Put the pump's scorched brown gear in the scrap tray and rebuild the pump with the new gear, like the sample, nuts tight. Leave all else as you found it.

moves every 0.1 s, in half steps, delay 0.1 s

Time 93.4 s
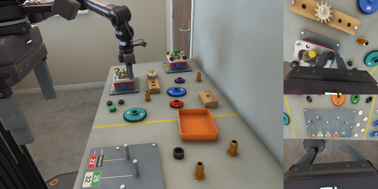C530 R455542317500600500514500401110e380462308 L477598476500600500528500404034e422505521

L498500501500600500500
L496498502500616500500
L496498502500616500500e503478489
L498498501499616498500
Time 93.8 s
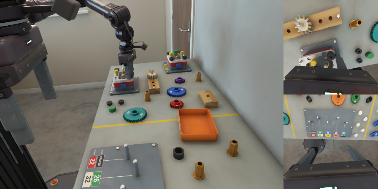C530 R455542317500600500514500401110e380462308 L477598477500600500440500420034e422500519

L498498501499618498500
L496500502500618500500
L496500502502618499500
L496498502502618499500e504490491
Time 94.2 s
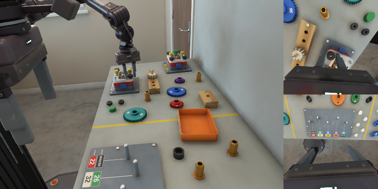C530 R455542317500600500514500401110e380462308 L477599477500600500401500487034e423496517

L498498501500616500500e504502495
L498500501500616500500e504506498
L496500502500618500500e503500496
L496498502500618500500e503500496
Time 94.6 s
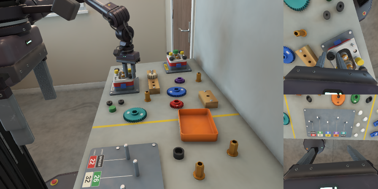C530 R455542317500600500514500401110e380462308 L477599476500600500436500577034e423496517

L498498501500616500500
L499500503500616500500e502504499
L498498501500618500500
L496500502500618500500e502502499
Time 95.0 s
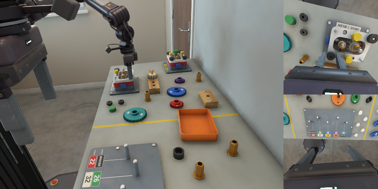C530 R455542317500600500514500401110e380463308 L477599476499600500509500600034e423496516

L496498502500618500500
L496500502500616500500e501506502
L498498501500618500500
L499498503498618501500e504506498
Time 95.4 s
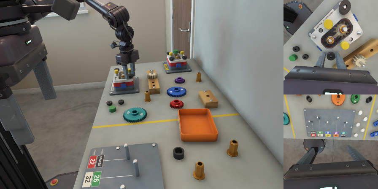C530 R455542317500600500514500401110e380462308 L476599476500600501584500555034e423495516

L499498503500618500500
L496500502500616500500e502504499
L496500502500608500484
L498500501500568500500
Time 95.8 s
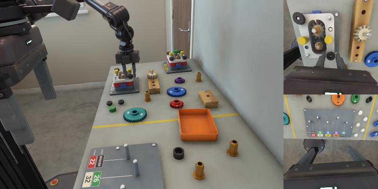C530 R455542317500600500514500401110e380463308 L477599477500600501596500471034e423495516

L498498501
hold
hold
hold
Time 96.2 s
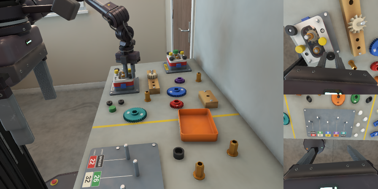C530 R455542317500600500514500401110e380462308 L477599476500600501592500462026e423495516

L496498502499492498500
L496498502499450498500
L496498502500406500500
L496498502498386501500
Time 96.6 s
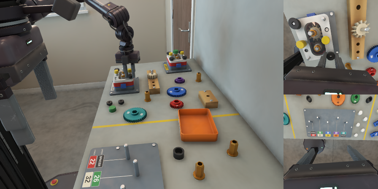C530 R455542317500600500514500401110e380462308 L477599476500600501600500498026e423497517

L496498502499384498500
L496498502500382500500
L496498502500382500500e504522503
L496498502500384500500
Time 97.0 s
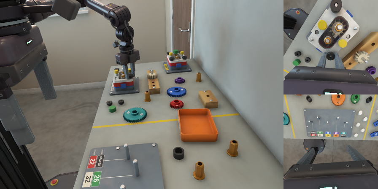C530 R455542317500600500514500401110e380462308 L477598476500600500564500577026e422503519

L496498502500384500500e502504499
L496498502500382500500
L496498502500382500500e503498496
L496498502500382500500e503498496
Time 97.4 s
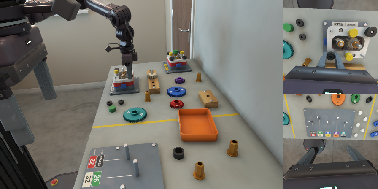C530 R455542317500600500514500401110e380462308 L477598476500600500469500595026e422504520

L496498502500382500500e503498496
L496498502500382500500e503498496
L498498501500382500500e504504495
L498498501500382500500e503500496
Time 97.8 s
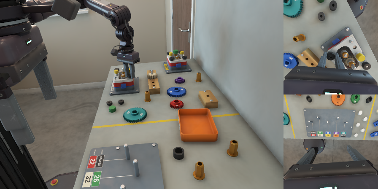C530 R455542317500600500514500401110e380462308 L477598476500600499406500535026e422504520

L496498502500382500500
L496498502500384500500e503498496
L496498502500384500500
L498498501500382500500e503496496
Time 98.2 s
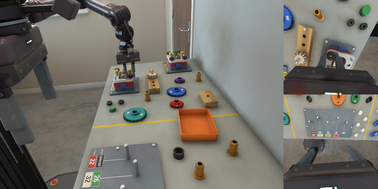C530 R455542317500600500514500401110e380462308 L477598476500600500409500459026e422504521

L498498501500382500500
L498498501500382500500e503496496
L496498502500382500500e503498496
L496498502500382500500
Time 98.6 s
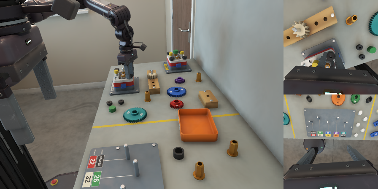C530 R455542317500600500514500401110e380462308 L477598476500600500476500403026e422504520

L496498502500390500500e503518501
L496498502500432500500
hold
hold
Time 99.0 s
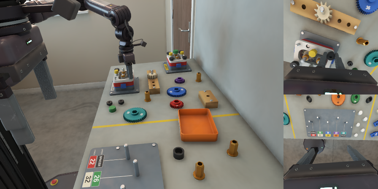C530 R455542317500600500514500401110e380462308 L477598476500600500528500404026e422506521

L498498501500500500500
L498498501500500500510
L498498501500500500508
hold
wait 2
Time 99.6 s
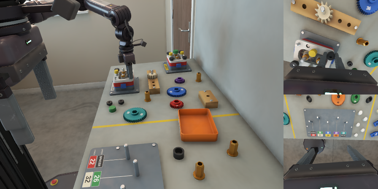C530 R455542317500600500514500401110e380462308 L477598476500600500528500404034e422506521

hold
L496500502500508500500
L496500502500550500500
L496498502500594500500e502484495
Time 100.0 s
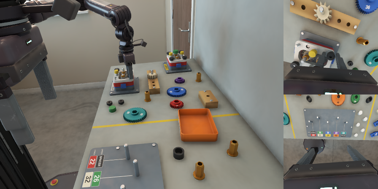C530 R455542317500600500514500401110e380462308 L477598477500600500502500400034e422506521

L498498501500614500500
L498498501500618500500e503476489
L498500501500616500500
L498498501500616500500
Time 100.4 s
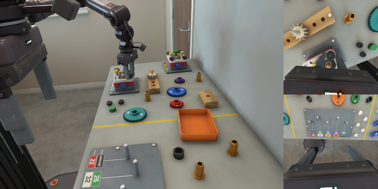C530 R455542317500600500514500401110e380463308 L477598476500600500431500427034e422501519

L496498502500618500500e504476486
L496498502499618498500
L498498501499618498500
L498500501500616500500e504494491
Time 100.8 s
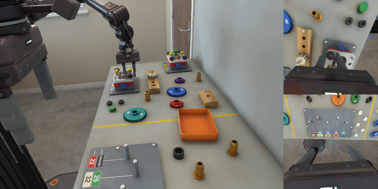C530 R455542317500600500514500401110e380462308 L477598476500600499400500509034e422496517

L498500501500618500500e504504495
L496500502500618500500
L497498504500616500500e504504498
L498498501500616500500
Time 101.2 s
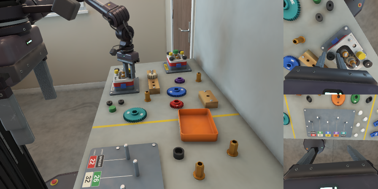C530 R455542317500600500514500401110e380462308 L477598476499600500454500589034e423496517

L496500502500618500500e504504498
L496498502499618498500
L496500502499618498500e502504499
L498498501500618500500e504508498
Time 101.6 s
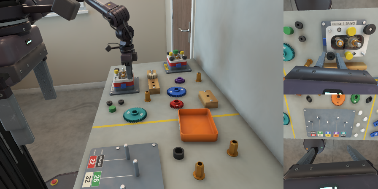C530 R455542317500600500514500401110e380462308 L476598476500600500531500595034e423496517

L499498503500616500500
L498500501500618500500e503500496
L496500502500618500500
L496498502500616500500e503508501
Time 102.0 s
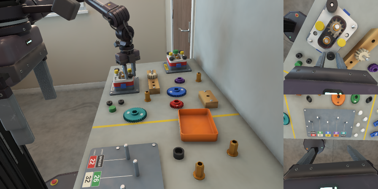C530 R455542317500600500514500401110e380463308 L477598477499600500594500535034e423495516

L498498501500616500500
L499500503500610500483
L498498501499568498500
L497498499499524498500
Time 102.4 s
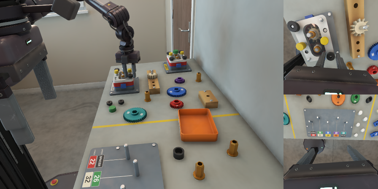C530 R455542317500600500514500401110e380462308 L477598476500600500592500462027e423494516

L496500502500504500500
hold
hold
L496500502500492500500
L496498502500450500500
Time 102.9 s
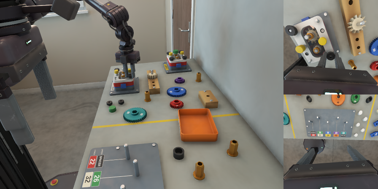C530 R455542317500600500514500401110e380462308 L477598476500600500592500462026e423494516

L496498502500404500500
L496498502500386500500
L496498502500384500500
L496498502500382500500
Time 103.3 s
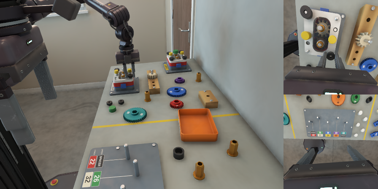C530 R455542317500600500514500401110e380462308 L477598476500600501595500530026e423499518

L496498502498382501500e502520504
L496496502498382501500
L496496502500382500500e501508502
L496496502500382500500e502502499
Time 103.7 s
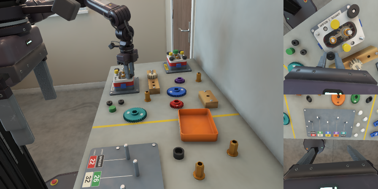C530 R455542317500600500514500401110e380462308 L477598476500600500535500594026e422503520

L496496502500382500500e502504499
L496496502500382500500e503498496
L496496502500384500500e503498496
L498494501500384500500e503498496
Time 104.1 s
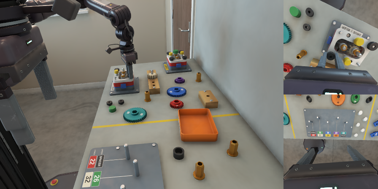C530 R455542317500600500514500401110e380462308 L477598476500600500449500586026e422503520

L498494501500382500500
L498494501499382498500e503498496
L498494501499382498500
L498494501500382500500e503498496
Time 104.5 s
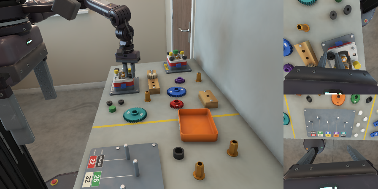C530 R455542317500600500514500401110e380462308 L477598476500600500400500502026e422504520

L498494501500382500500e503498496
L498494501500382500500e501492497
L498492501500382500500e503498496
L498492501500382500500e503498496
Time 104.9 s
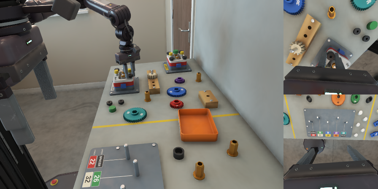C530 R455542318500600500514500401110e380462308 L477598476500600500428500430026e422503520

L498492501500382500500e503498496
L496494502500384500500e502506499
L496500502500392500500
L496500502500432500500
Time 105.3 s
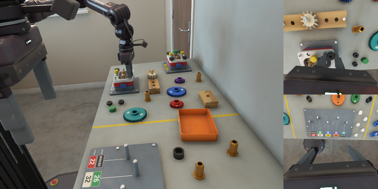C530 R455542317500600500514500401110e380462308 L477597476501600500518500402026e422505521

L496500502500476500500
L496500502
hold
L498496501
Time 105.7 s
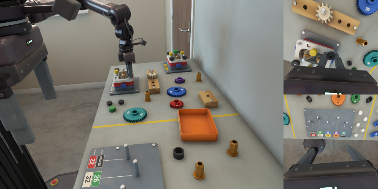C530 R455542317500600500514500401110e380462308 L477597477500600500528500404026e422505521

L498486501e502480492
L496472500500506500500e500464491
L490464494500536500500e496464493
L480464488500568500500e494470497
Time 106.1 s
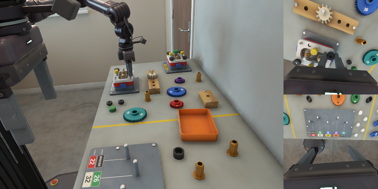C530 R455542317500600500514500401110e380462308 L476593476500600500523500403026e421499520

L462474475500586500500e493476499
L445486461500596500500e495478498
L436498452500602500500e497480495
L432506448500604500500e502484490
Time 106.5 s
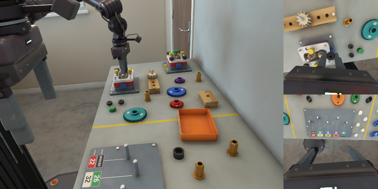C530 R455542317500600500514500401110e380462308 L467589469501600500456500410026e419494520

L436528452500606500500e510496485
L447548460498608501500e518516486
L461566473499606503500
L475572484500604500500
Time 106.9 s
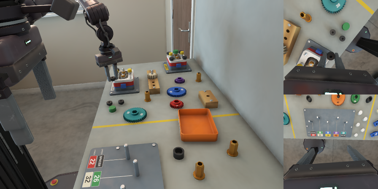C530 R455542317500600500514500401110e380462308 L455597459500600500404500471026e423496517

L486568491499602498500
L491558496499598498500e519508476
L495546498499592498500e518506475
L496534502500580500500e513514486
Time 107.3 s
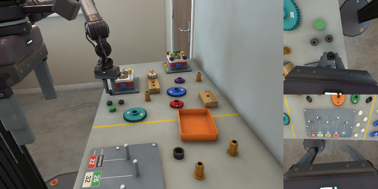C530 R455542317500600500514500401110e380462308 L452611457500600500411500545026e427499512

L497526504500548500500
L498518501499516498510
L498510501
L497502504500500500500
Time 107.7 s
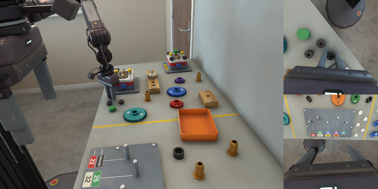C530 R455542317500600500514500401110e380462308 L452617457500600500428500570026e428501511

hold
L498500501
hold
hold
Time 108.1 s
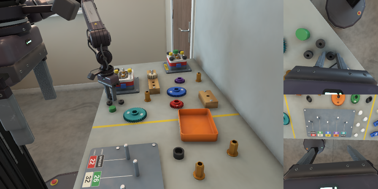C530 R455542317500600500514500401110e380462308 L452617457500600500428500570036e428502511

hold
L499478503
L499458503500506500500
L496448502500536500500
L497442504500568500503
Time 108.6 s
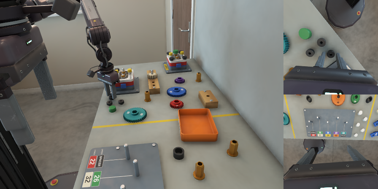C530 R455542317500600500514500401110e380462308 L453611457500600500432500573036e426497512

L499426514500586500500
L501412527500596500500e460448523
L501418549500602500500
L503434573500604500500
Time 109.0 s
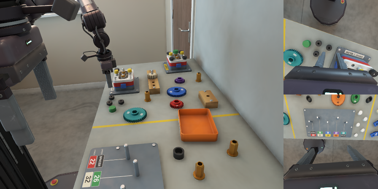C530 R455542317500600500514500401110e380462308 L453594461500600500493500600039e417485517

L505462590500602500500
L508488596501600502500
L508498597501600502500e457486525
L508500600500602500500e458486522
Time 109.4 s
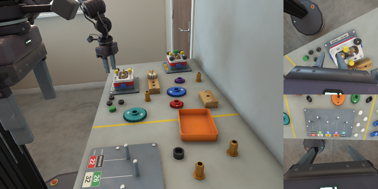C530 R455542318500600500514500401110e380462308 L454587481499600500565500576039e405481526

L507500591500600500500e463512533
L505504581502596499500e470544545
L501516563502592499500e479562543
L501528540500588500500e492562532
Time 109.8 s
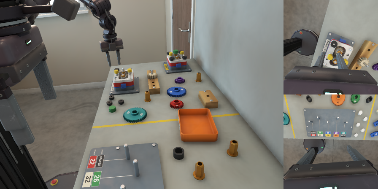C530 R455542317500600500514500401110e380462308 L456588500500600500599500512039e397488535

L501538520500564500500e505554518
L499542507502528499500e511538508
L497536499e511528503
L499524498500500500479
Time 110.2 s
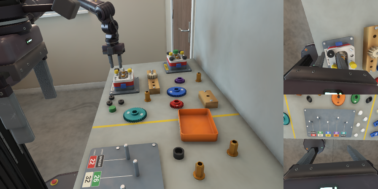C530 R455542318500600500514500401110e380462308 L456597504500600500597500475039e398498538

L497512499500500500500
hold
hold
hold
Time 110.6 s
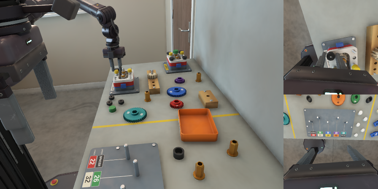C530 R455542318500600500514500401110e380462308 L456599504500600500597500475025e398498537

hold
hold
L498498501500500500490
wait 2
L498498501500450500500
L498498501500400500500
L498498501500384500500
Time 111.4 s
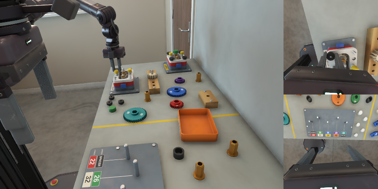C530 R455542318500600500514500401110e380462308 L456599504500600500600500501025e398500538

L498498501500382500500
L498498501500382500500e501510502
L498498501500382500500
L498498501500382500500
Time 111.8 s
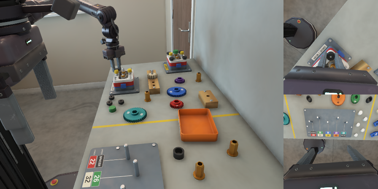C530 R455542318500600500514500401110e380462308 L456599503500600500562500578025e398503539

L498498501500382500500e501508502
L498498501500382500500
L498498501500382500500
L498498501500382500500e499510503
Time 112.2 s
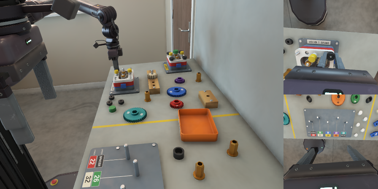C530 R455542317500600500514500401110e380462308 L456599503499600500477500597025e397506540

L498498501499382498500
L498498501499384498500
L498498501500384500500e502506499
L498498501500382500500
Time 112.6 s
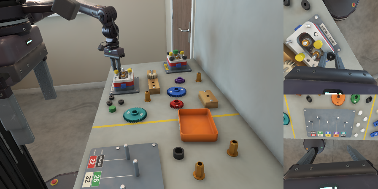C530 R455542318500600500514500401110e380463308 L456599503499600500410500543025e397508540

L498498501500382500500e504498498
L498498501500382500500e504490498
L498498501500382500500
L498498501500382500500
